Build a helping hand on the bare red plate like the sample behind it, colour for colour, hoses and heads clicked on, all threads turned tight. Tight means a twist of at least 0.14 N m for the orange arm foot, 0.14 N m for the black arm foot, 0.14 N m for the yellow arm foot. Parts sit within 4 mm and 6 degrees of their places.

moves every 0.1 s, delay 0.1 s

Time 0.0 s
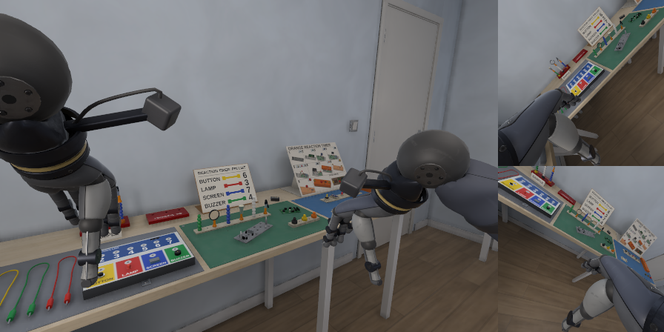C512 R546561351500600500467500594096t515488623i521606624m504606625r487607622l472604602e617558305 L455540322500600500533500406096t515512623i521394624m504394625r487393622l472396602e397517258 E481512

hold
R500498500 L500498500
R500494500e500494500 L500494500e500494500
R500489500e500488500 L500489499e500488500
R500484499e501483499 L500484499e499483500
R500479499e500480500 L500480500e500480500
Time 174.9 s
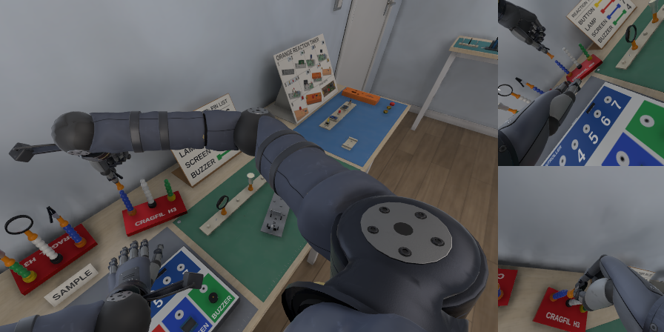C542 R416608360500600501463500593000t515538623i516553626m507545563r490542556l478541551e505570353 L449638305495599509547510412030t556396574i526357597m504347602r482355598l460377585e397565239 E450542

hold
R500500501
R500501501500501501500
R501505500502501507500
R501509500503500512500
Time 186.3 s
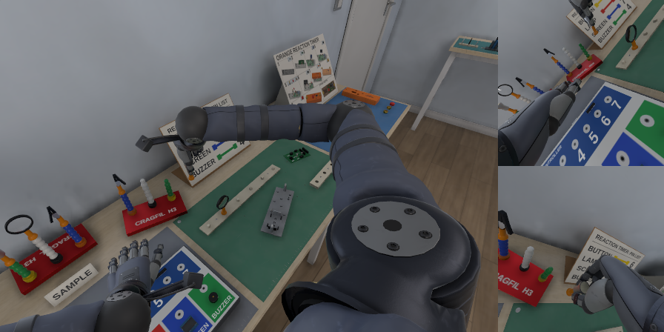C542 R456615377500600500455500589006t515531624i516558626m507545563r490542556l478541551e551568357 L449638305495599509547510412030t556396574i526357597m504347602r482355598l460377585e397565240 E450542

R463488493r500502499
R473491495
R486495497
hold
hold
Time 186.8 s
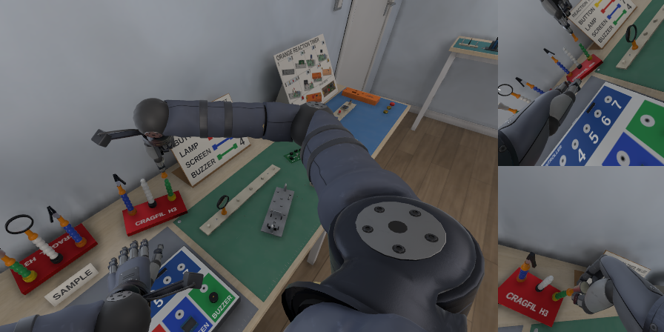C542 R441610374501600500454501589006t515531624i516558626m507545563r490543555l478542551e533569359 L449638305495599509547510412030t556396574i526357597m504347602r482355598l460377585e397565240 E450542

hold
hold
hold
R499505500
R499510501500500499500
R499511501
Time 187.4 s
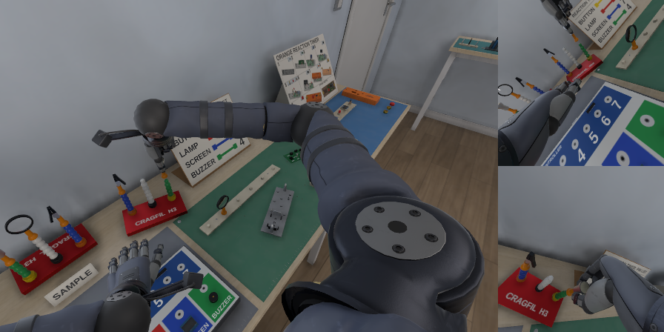C542 R441611374500600500454500589006t515531624i516558626m507545563r490543555l478542551e533570359 L449638305495599509547510412030t556396574i526357597m504347602r482355598l460377585e397565240 E450542

R499509500
R500507500
R500505500e499499500
R500505500e500499500
R500505500e501500500
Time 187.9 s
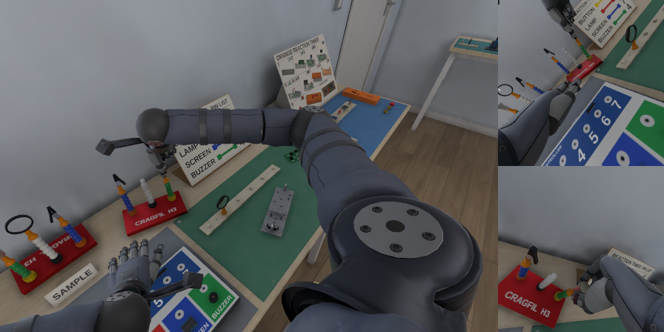C542 R441616374502600500454501589006t515531624i516558626m507545563r490543555l478542551e533571359 L449638305495599509547510412030t556396574i526357597m504347602r482355598l460377585e397565240 E450542

hold
L500500500
hold
hold
R501502499499499499500t502513496i503486495
R500500500499498499500t501504499i501495499
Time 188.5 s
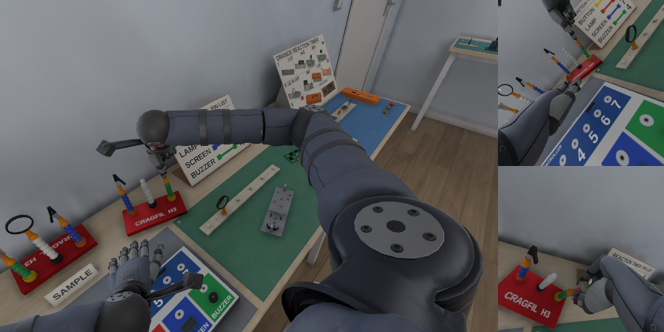C542 R441617375501600500454500589005t515532624i516559626m507545563r490543555l478542551e533571359 L449638305495599509547510412030t556396574i526357597m504347602r482355598l460377585e397566240 E450542

R500500500500498500500t500499500i500501500
R500500499500498500500t500498500i499502500
R500500499500498500500t500497500i499503500
R500498500500498500500t500496500i499504500
R501490500500500500500t500493500i500509499m500498503r500498504l500499504
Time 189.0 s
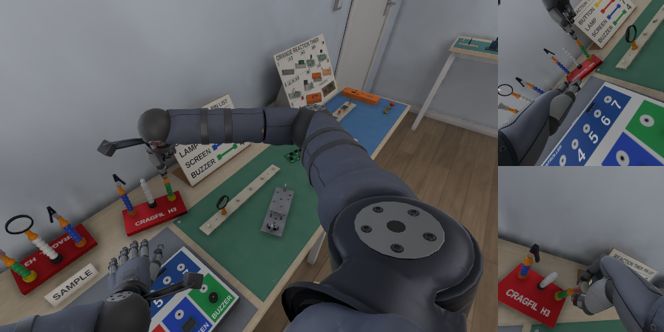C542 R441616374502600500451501587009t515529624i515561626m507545563r490543555l478542551e534571359 L449638305495599509547510412030t556396574i526357597m504347602r482355598l460377585e397565240 E450542

R501482500500502500500t500497500i500507499m500499503l500499503
R501480500500503500500m499499507r500498507l501498505
R500482499500503500500m499500506r500500504l500500503
R500489499m500500506r500500502l500500503
Rm500499503r500500502l500500502
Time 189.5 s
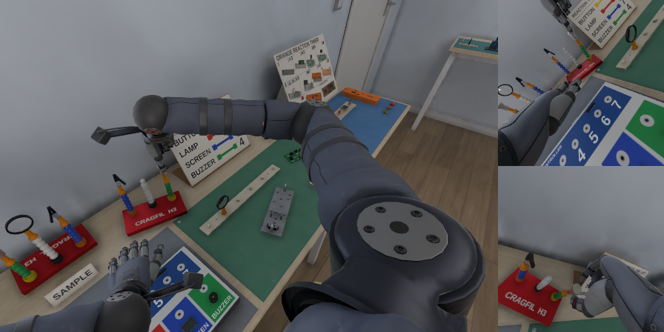C542 R441608375501600500454501589017t515525624i515570625m506544570r490541562l478540556e533568359 L449638305495599509547510412030t556396574i526357597m504347602r482355598l460377585e397565240 E450542

Rm500500502r500500502
Rm500500502r500500502l501500501
Rt500503500i500497500r500499502l501499502
R500500500500499500500t500504500r500499502
R500500500500498500500t500504500i500496500
R500500500500498500500t500504500i500496500
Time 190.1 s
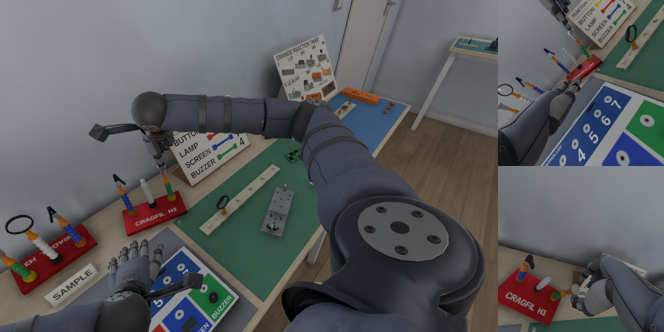C542 R441608374502600499453501588014t515527624i515568625m506543574r490540566l479539559e533568359 L449638305495599509547510412030t556396574i526357597m504347602r482355598l460377585e397565240 E450542

Rt500503500i500496500
R500500500500501500500t500503500i500496500
R500500500500502500500t500503500i500496500
Rt500503500i500496500
Rt499503500i500496500
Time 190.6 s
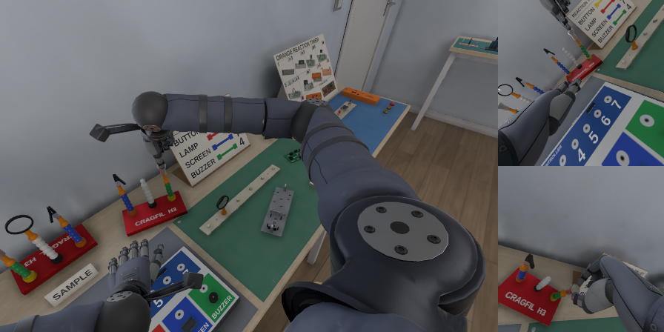C542 R441608375502600499453501588006t515532624i516562625m506543574r490540566l479539560e533568359 L449638305495599509547510412030t556396574i526357597m504347602r482355598l460377585e397565240 E450542

Rt499503500i500496500
Rt500504500i501496500
Rt501510497i502490497m500500499r500500499l500500499
Rt500502500i500499500m499500500r500501500l500501500
Rt501510496i501490496m500500499r500500499l500500499
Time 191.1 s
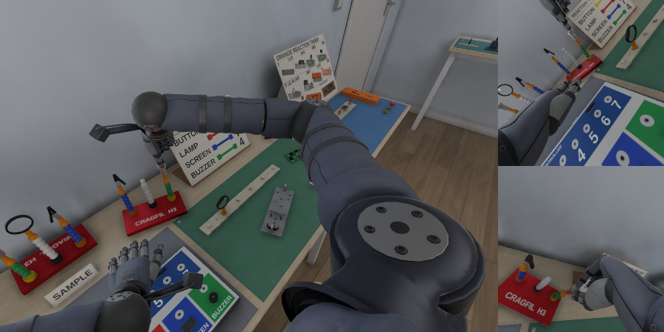C542 R441608375502600499453501588000t515538624i517555625m506543574r490540566l479539559e533568359 L449638305495599509547510412030t556396574i526357597m504347602r482355598l460377585e397565240 E450542

Rt500497501i499503501m500500501r500500501l500500501
Rt501507497i501493497m500500499r500500499l500500499
R500502500t500500501i500499500m500500497r500500497l501500497
R500505500t501509497i502491497
R501507499t500501500i500499500m500500497r500500497l501501497
R501509499t500497501i499505501m500500502r500500502l500500502
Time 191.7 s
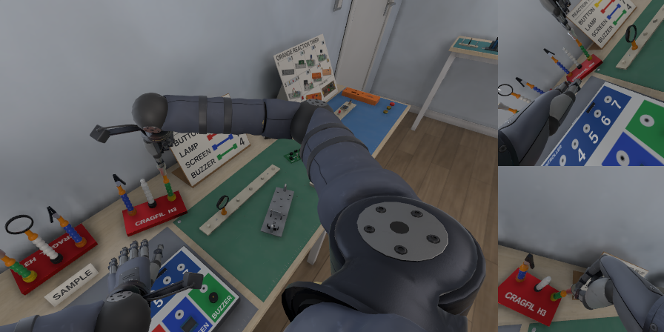C542 R441608375501600500453501588000t515541623i517552624m506543571r490540563l479539557e533568359 L449638305495599509547510412030t556396574i526357597m504347602r482355598l460377585e397565240 E450542

R502512500i499506502m500500504r500500502
R502515500i499507502m500500502l500500503
R502516500t500497501i499505502m500500501r500500502
Rt500504499i500498499m500500499r499500500l500500499
Rt501510497i501492497m500500497r500500497l500500497
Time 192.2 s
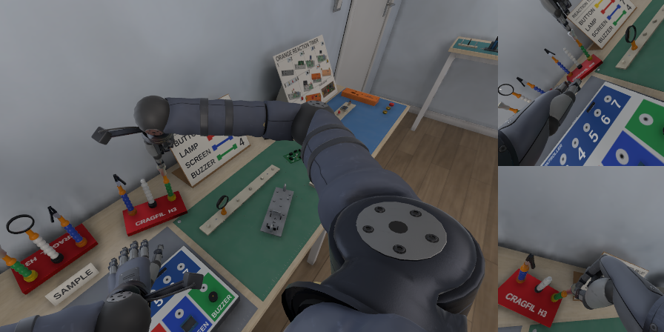C542 R441609375500600500453499588000t515541623i517552624m506543573r490540565l479539559e533569360 L449638305495599509547510412030t556396574i526357597m504347602r482355598l460377585e397566241 E450542

Rt502512496i502490496r500500497l501500497
Rt502513495i502489495m500500497r500500497
R503520502t502512496i502490496m500500497r500500497l501501498
R504523503t501510497i501492497m500500497l500500498
R505526503t501510496m500500497r500500497l500500498
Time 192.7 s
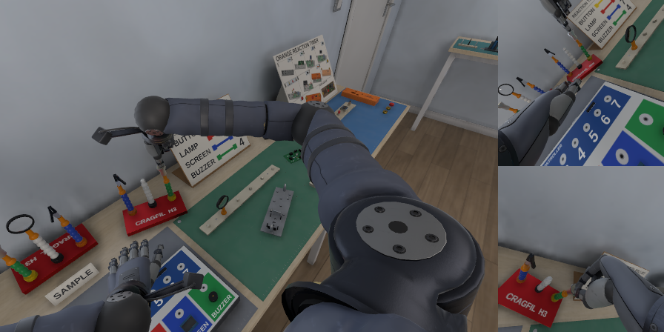C542 R441609375499600500453499588000t515542623i517552623m506544570r490540561l479540556e533569360 L449638305495599509547510412030t556396574i526357597m504347602r482355598l460377585e397566241 E450542

R504529503i501491496m500500497r500501497l500500498
R504530503t501508497i501491497m500500497l500501498
R504530503498501496500
Rt502514495i503486495m500501497r500501499l500501499
Rl500501499
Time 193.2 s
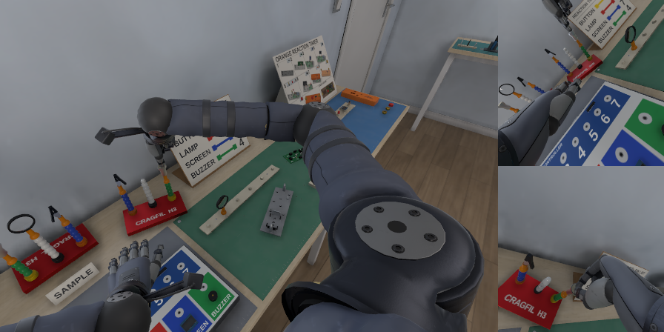C542 R441609377498600501453498588000t515543622i517552624m506544565r490541558l478540552e534570361 L449637306495599510547511412030t556396574i526357597m504347602r482355598l460377585e396566241 E450542

Rt501513495i501488494r500501499
R503530501t500510496i499490495r499501499l500501499
Rt500507498i499493497
R503528502t502509497i501491497r500501499
R503523502t503516494i503484493
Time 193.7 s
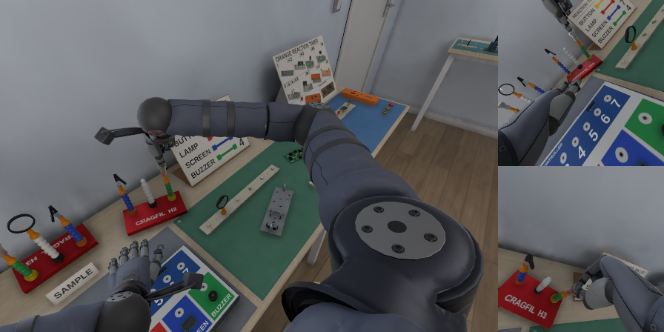C542 R441609376498600501454498589000t514543622i517552623m506545563r490542556l478542551e534570361 L449637306495599510547511412030t556396574i526357597m504347602r482355598l460377585e397566241 E450542

R502515501t503517493r500501500
R500506500t503516493e498495501
R499497500t503515494i503486494e496493501
R500495500t503513495i502487495
R500496499t501494502i499505502m500499511r500497510l501497509
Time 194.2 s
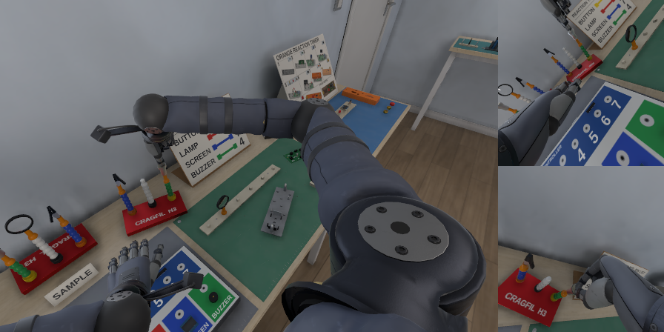C542 R442608375501600499454501589000t514543622i518552624m506545563r490543556l478542551e533567359 L449638305495599509547510412030t556396574i526357597m504347602r482355598l460377585e397565239 E450542

hold
Ri499504501
Rm500500503
hold
Rt500496500i499504500
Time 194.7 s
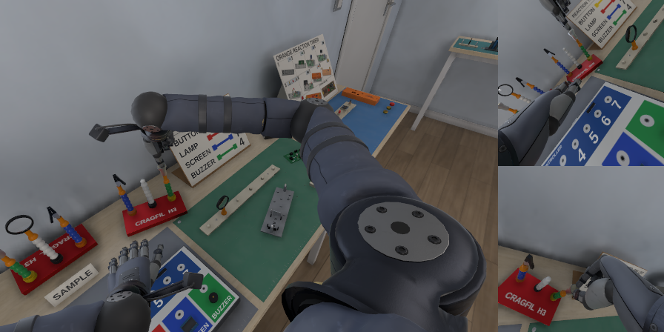C542 R441608374502600499454501589000t515537624i516556625m506544574r490540566l479539560e533567359 L449638305495599509547510412030t556396574i526357597m504347602r482355598l460377585e397565240 E450542

R500500500500499500500t500487500i499512500
R500500500500498500500t500482500i499518500
R500500500500498500500
R501499499500498500500
R507493498500497500500
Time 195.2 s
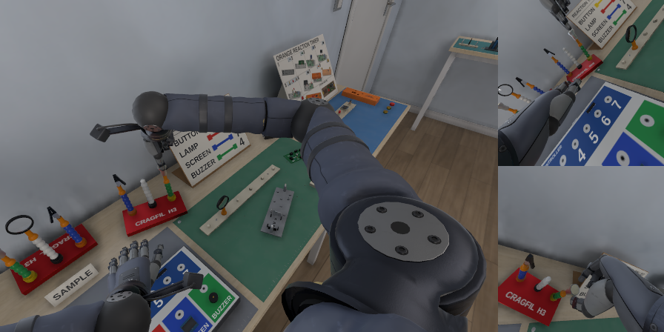C542 R441608374502600499451501587023t515520624i515574626m506543574r490540566l479539560e534567359 L449638305495599509547510412030t556396574i526357597m504347602r482355598l460377585e397565240 E450542

R512488496500497500500
R509491497500498500500
hold
hold
hold
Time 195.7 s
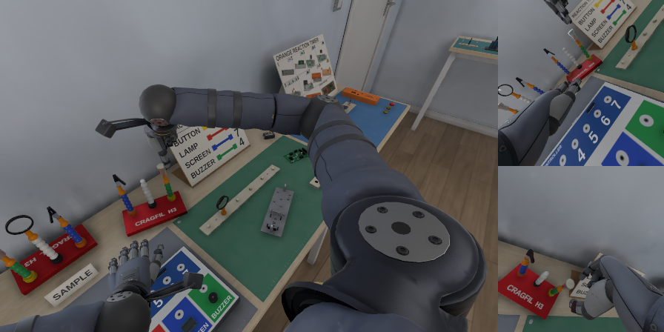C542 R445604373502600500448501586026t515519624i515575625m506543574r490540566l479539560e537566360 L449638305495599509547510412030t556396574i526357597m504347602r482355598l460377585e397566240 E450542

hold
hold
Rt500497501i501505501m499500504
Rt500488502i501515502m499502520
Rt500477501i504520501m498523542
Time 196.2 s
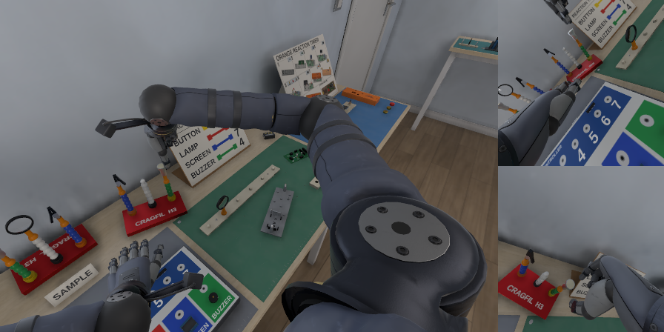C542 R445604373502600499448501586027t515518624i515576626m506543575r490540566l479539560e537566360 L449638305495599509547510412030t556396574i526357597m504347602r482355598l460377585e397566240 E450542

Rt501475498i506520498m498555544
Rt501482497i507516497m501554528
Rm502537507
Rt500496499m502517500
hold
